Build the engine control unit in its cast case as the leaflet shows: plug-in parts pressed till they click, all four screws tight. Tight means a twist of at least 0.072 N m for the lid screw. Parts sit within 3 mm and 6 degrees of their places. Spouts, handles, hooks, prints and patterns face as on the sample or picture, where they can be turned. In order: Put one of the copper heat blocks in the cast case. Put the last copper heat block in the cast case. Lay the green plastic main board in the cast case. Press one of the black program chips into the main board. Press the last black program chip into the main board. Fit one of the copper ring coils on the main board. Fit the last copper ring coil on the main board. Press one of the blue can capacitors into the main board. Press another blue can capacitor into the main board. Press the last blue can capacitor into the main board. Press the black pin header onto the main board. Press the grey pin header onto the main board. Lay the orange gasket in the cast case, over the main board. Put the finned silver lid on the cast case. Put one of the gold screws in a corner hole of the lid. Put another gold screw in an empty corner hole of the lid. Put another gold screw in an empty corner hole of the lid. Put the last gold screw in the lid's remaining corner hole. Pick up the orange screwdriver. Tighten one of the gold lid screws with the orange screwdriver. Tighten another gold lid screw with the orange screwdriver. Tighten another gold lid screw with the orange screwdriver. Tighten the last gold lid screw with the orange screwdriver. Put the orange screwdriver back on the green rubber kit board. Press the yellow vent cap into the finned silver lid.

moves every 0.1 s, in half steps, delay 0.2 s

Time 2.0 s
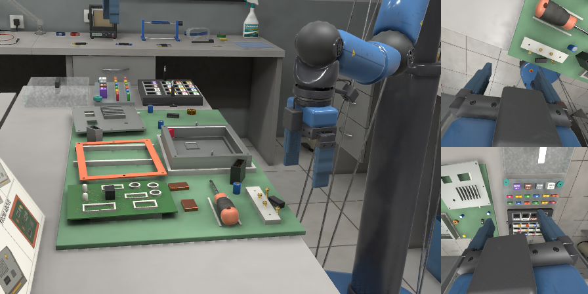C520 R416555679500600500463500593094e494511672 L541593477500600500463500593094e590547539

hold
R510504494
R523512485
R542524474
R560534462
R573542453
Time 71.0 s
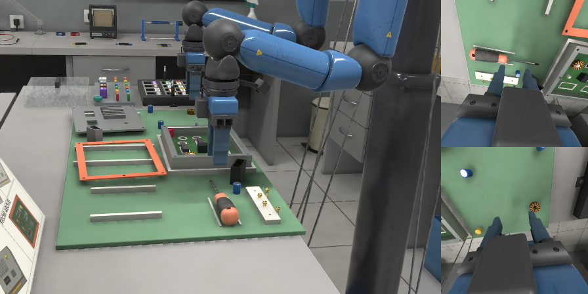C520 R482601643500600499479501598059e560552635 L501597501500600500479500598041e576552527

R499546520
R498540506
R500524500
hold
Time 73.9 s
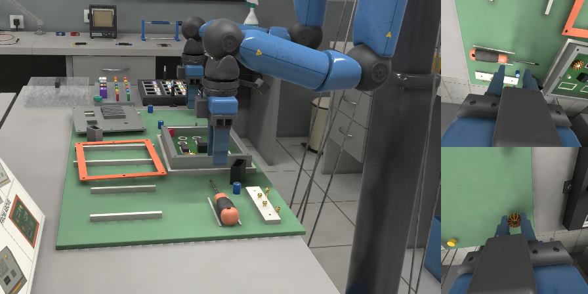C520 R481606650500600500478500598026e560552635 L501597501500600500479500598041e576552527

R514474409
R518492387
R518498379
R518502379
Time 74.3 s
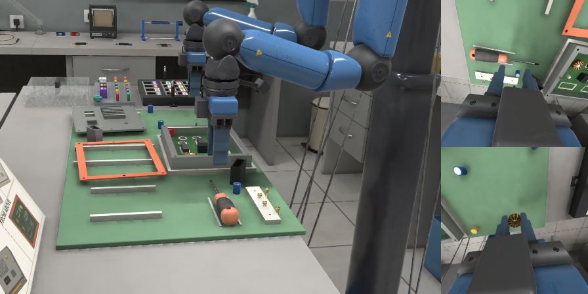C520 R484600633500600501478499598026e563552635 L501597501500600500479500598041e576552527

R518502379
R518502377
R516500376
R516500376
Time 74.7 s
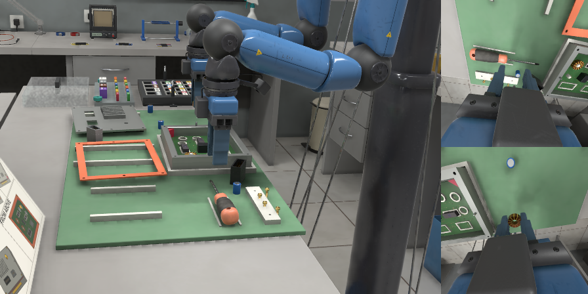C520 R488601607500600501478499598026e562552636 L501596501500600500479500598041e576552527

R518500377
R518502377498502499500
R518502377
R519500375
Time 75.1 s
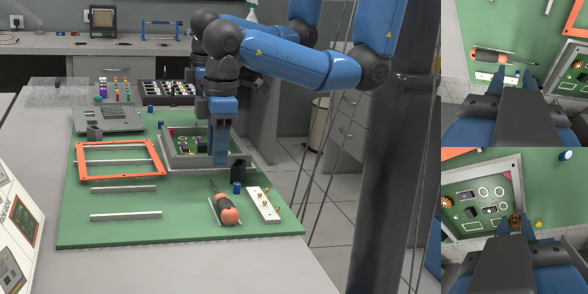C520 R492601577500600501479499598026e553552630 L501597501500600500479500598041e576552527

R518500379
R514508392
R512516410
R509524444
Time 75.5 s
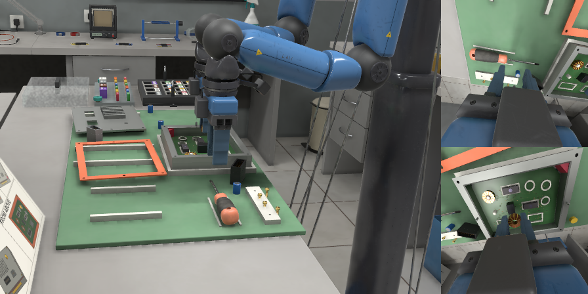C520 R496601555500600501479499598026e545549617 L501597501500600500479500598041e576552527

R504530476
R500522494
hold
hold
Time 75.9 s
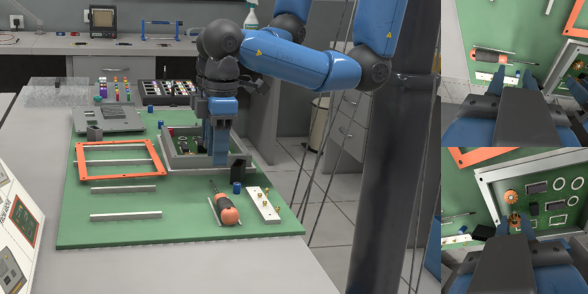C520 R497607547500600500479500598026e543548612 L501597501500600500479500598041e576552527

hold
hold
hold
hold
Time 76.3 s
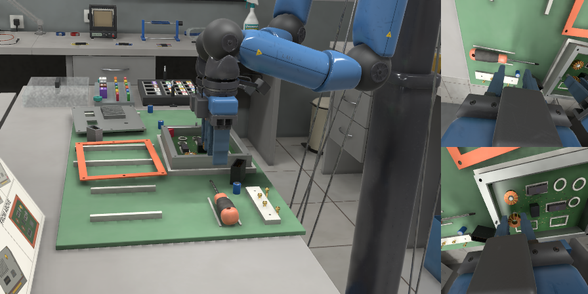C520 R497607547500600500479500598026e543548612 L501597501500600500479500598041e576552527

hold
R502506501
R502514501
R502516501
R500516500
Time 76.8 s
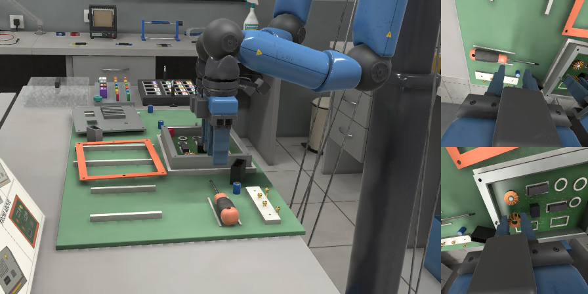C520 R497608547500600500479500598026e543548612 L501597501500600500479500598041e576552527

R500516500
R500514500
R500514500
R500514500
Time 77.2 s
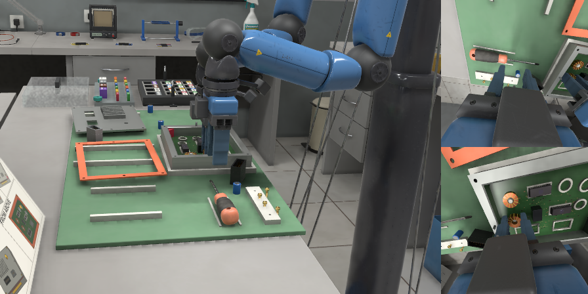C520 R497612547500600500479500598026e543548612 L501597501500600500479500598041e576552527

R500508500
hold
hold
R502506501500500500511
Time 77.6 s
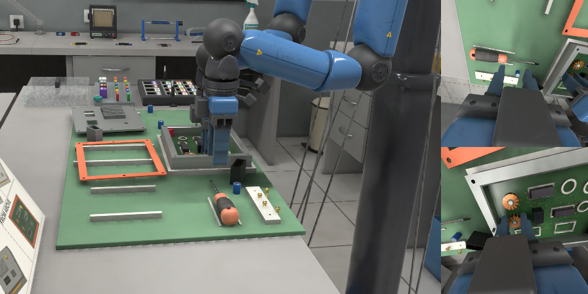C520 R497613547500600500479500598026e543548612 L501596501500600500479500598041e576552527

hold
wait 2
R500502500
hold
hold
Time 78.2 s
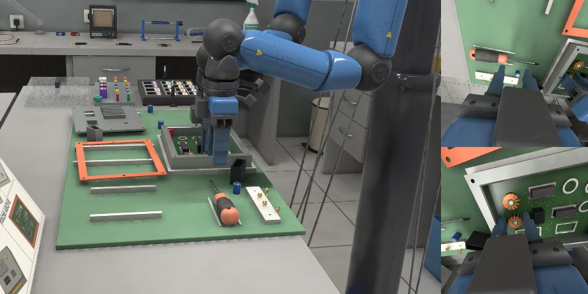C520 R497614547500600500479500598037e543548612 L501597501500600500479500598041e576552527

hold
R500484500
R499464502500500500510
R493446511
R487440526
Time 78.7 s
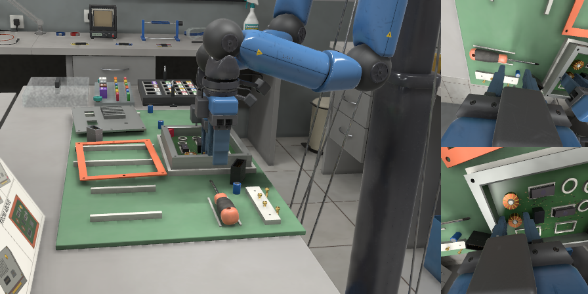C520 R497610547500600500479500598037e543548612 L501597501500600500479500598041e576552527

R471458554
R455482583
R445496599
R444500601
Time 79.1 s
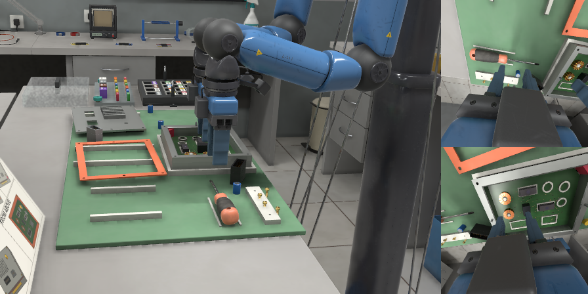C520 R492601555500600500479500598047e544549618 L501597501500600500479500598041e576552527

R444500603
R444500603
R444500601
R444500601
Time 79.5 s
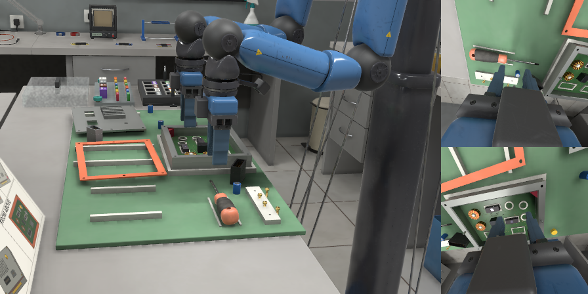C520 R480601578500600499479501598047e544551625 L501597501500600500479500598041e576552527

R442500601
R445504597
R456516579
R469528556
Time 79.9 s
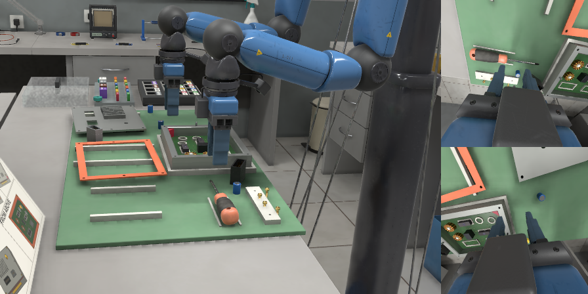C520 R468601600500600499479501598047e541550629 L501597501500600500479500598041e576552527

R482534528
R494534509
R499522502
hold
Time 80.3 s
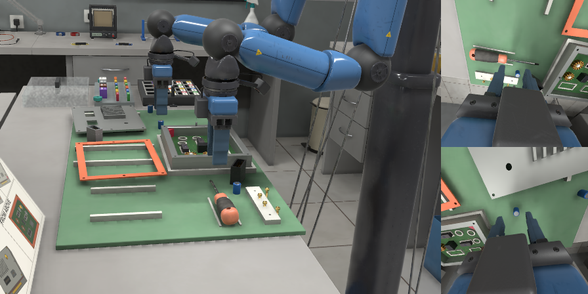C520 R462607610500600500479501598047e539550630 L501597501500600500479500598041e576552527

hold
hold
hold
hold
hold
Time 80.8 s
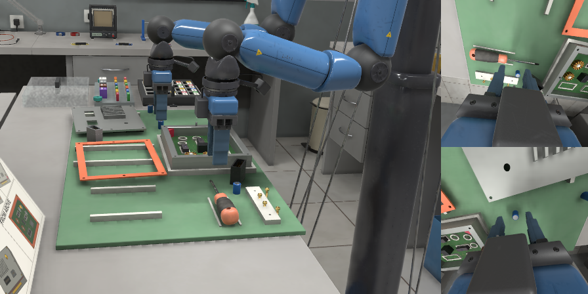C520 R462609610500600500479500598047e539550630 L501597501500600500479500598041e576552527

R502510501500500500486
R503524503
R503528505
R501526502
R500516500
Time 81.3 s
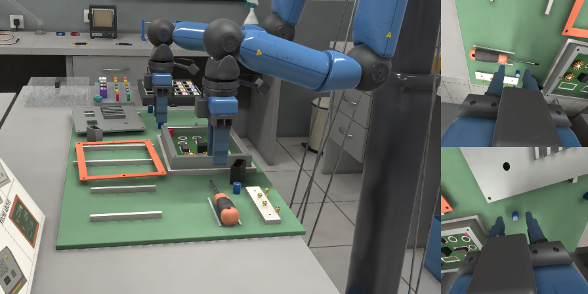C520 R462613611500600500479500598047e540550630 L501597501500600500479500598041e576552527

hold
hold
R500498500500500500466
hold
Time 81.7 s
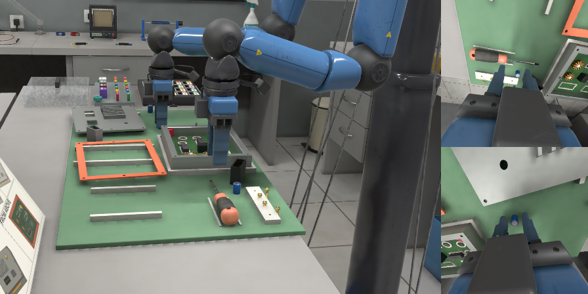C520 R462615611500600500479500598033e540550630 L501597501500600500479500598041e576552527

R500500500
hold
hold
hold
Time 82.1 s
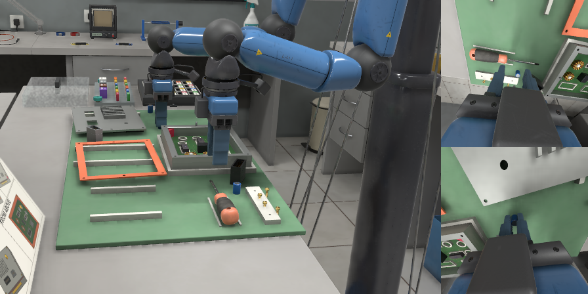C520 R462615611500600500479500598014e540550630 L501597501500600500479500598041e576552527

R500482500
R501462498
R506442491
R514434479
R528454448500498500500
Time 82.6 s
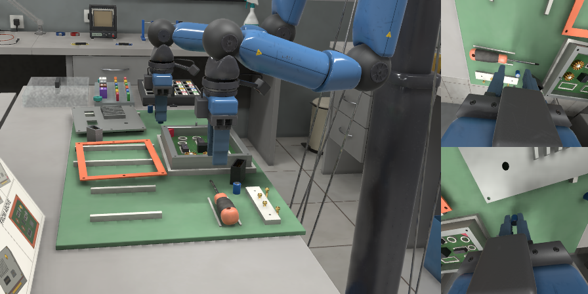C520 R463608610500600500479500598014e540550630 L501597501500600500479500598041e576552527

R542480418
R551494402500500500500
R554500398
R549508408
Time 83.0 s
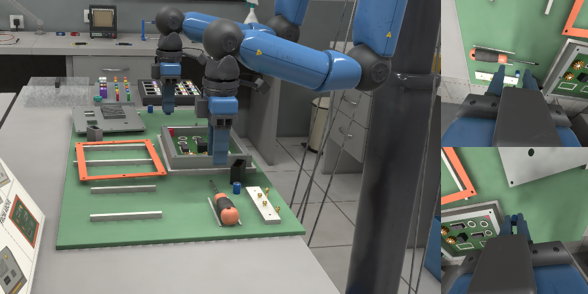C520 R471601594499600500478499598014e543551627 L501597501500600500479500598041e576552527

R540514426
R524522455
R510528480
R503520495
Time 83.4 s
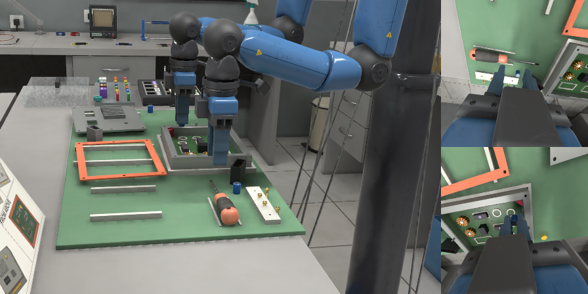C520 R480604578499600500478499598014e545551624 L501597501500600500479500598041e576552527

hold
hold
hold
hold
hold
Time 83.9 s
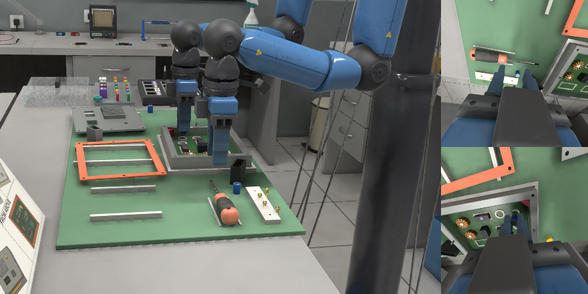C520 R480607577500600500478500598014e545551624 L501597501500600500479500598041e576552527

hold
R498508501
R498518501
R498520501
R500518500
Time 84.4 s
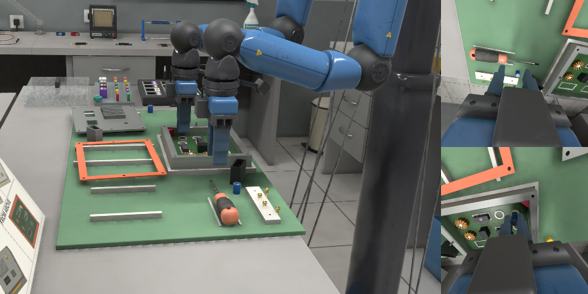C520 R480609578500600500478500598014e545551624 L501597501500600500479500598041e576552527

R500510500
hold
hold
hold
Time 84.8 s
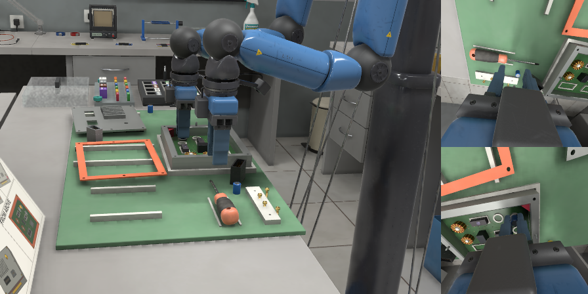C520 R480611578500600500478500598014e545551624 L501596501500600500479500598041e576552527

hold
R500510500
R500516500
R500524500
R500528500
R499530502
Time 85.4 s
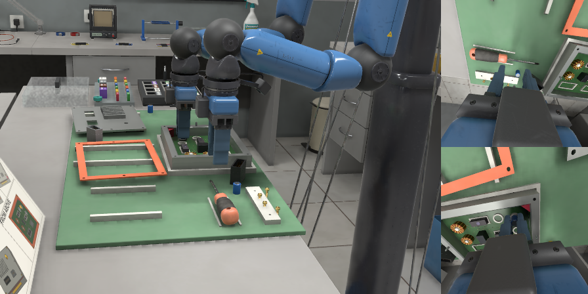C520 R480611578499600500478500598014e544550624 L502596501500600500479500598041e576552527

hold
hold
hold
hold
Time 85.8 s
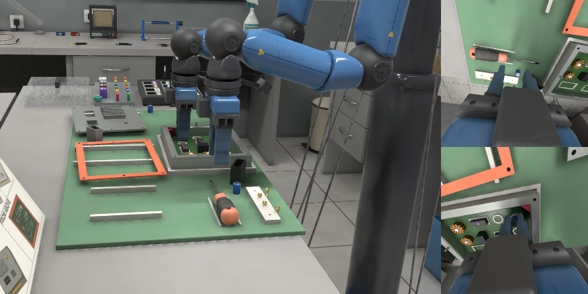C520 R479612578499600500478500598014e544550624 L502596501500600500479500598041e576552527

R500514500
R500502500501500498512
R500500500
hold
hold
